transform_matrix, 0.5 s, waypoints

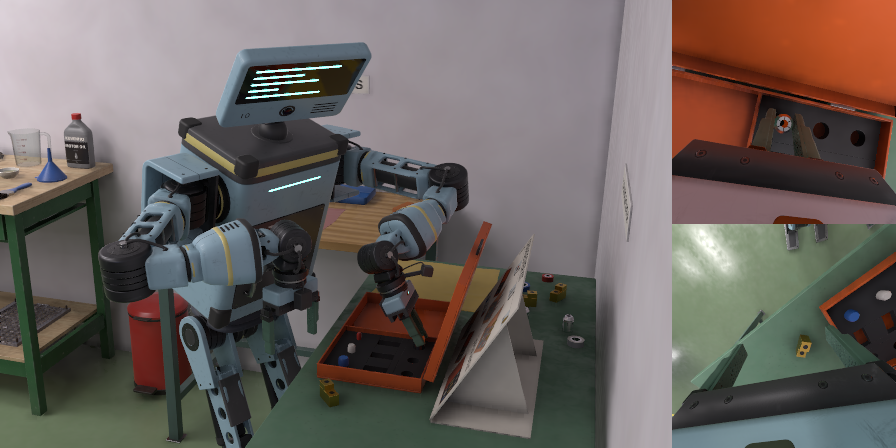R 378 -258 1007, -1 0 -100, 0 100 0, 110. L 475 53 925, 44 21 -87, 43 -90 0, 24. Base. Camera 1430 -1284 1739, -64 70 -32, 74 67 0
right matrix: -1.000 0.000 -0.006 0.378 0.000 1.000 0.002 -0.258 0.006 0.002 -1.000 1.007; gripper: 0.110
left matrix: 0.788 0.429 0.442 0.475 0.374 -0.903 0.212 0.053 0.490 -0.002 -0.872 0.925; gripper: 0.024
base: 0.000 0.000 0.000

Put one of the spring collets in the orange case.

right matrix: -1.000 0.000 -0.005 0.378 0.000 1.000 0.002 -0.258 0.005 0.002 -1.000 1.007
left matrix: 0.785 0.431 0.446 0.474 0.373 -0.903 0.216 0.054 0.496 -0.003 -0.869 0.920; gripper: 0.016
